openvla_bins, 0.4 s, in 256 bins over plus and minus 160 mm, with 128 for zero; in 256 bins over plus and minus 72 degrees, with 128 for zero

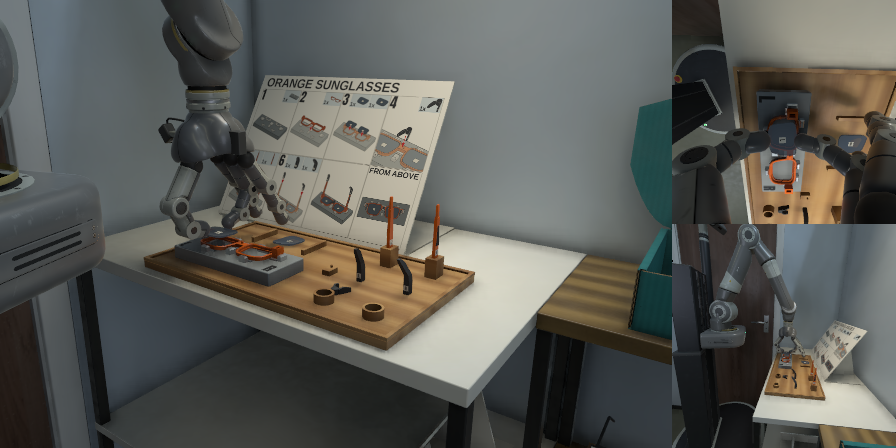R -176 10 830, 0 95 30, 61 -24 76, 28, tips 0 -29 157, 30 109 169, 0 23 160, -30 108 169. Camera 305, 1 -96 -29

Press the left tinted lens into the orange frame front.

129 133 130 128 133 130 23 128 128 128 128 128 128 128 128 128 128 128 128
